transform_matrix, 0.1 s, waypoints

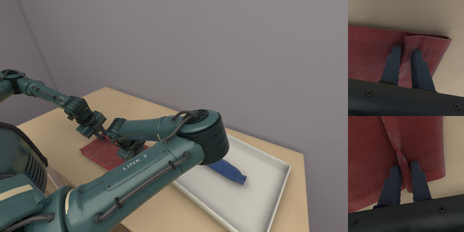R 417 -89 23, 35 1 -94, 94 0 35, 16. L 416 144 24, 33 0 -94, 94 1 33, 16. Base. Camera 99 -435 548, 70 42 -58, 52 -85 1
right matrix: -0.007 0.936 0.352 0.417 1.000 0.004 0.009 -0.089 0.007 0.352 -0.936 0.023; gripper: 0.016
left matrix: -0.009 0.943 0.333 0.416 1.000 0.009 0.003 0.144 0.000 0.333 -0.943 0.024; gripper: 0.016
base: 0.000 0.000 0.000

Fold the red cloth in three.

right matrix: -0.007 0.936 0.352 0.412 1.000 0.004 0.009 -0.089 0.007 0.352 -0.936 0.031
left matrix: -0.009 0.943 0.333 0.410 1.000 0.008 0.003 0.143 0.000 0.333 -0.943 0.032
